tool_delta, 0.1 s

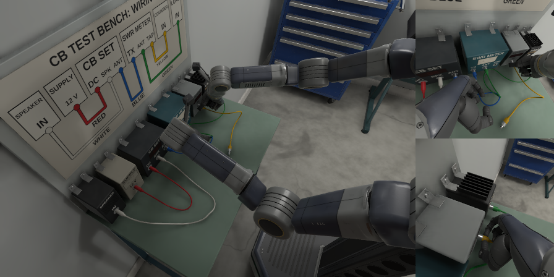R -31 713 687, -53 84 -13, 44 40 80, 1, tips 17 37 106, 20 61 108, 7 45 63, -10 42 56, -22 42 51. L -24 652 491, 65 69 31, 74 -47 -48, 11, tips 17 -28 106, 18 -66 108, 6 -44 74, -10 -40 66, -22 -39 60. Base. Camera 1602, 0 80 60, 100 1 0

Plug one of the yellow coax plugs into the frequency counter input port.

R501499500500500500504t500496501i498503500m500500500r500500500l501499500 L500499500500500500499m500500500r500500500l500500500
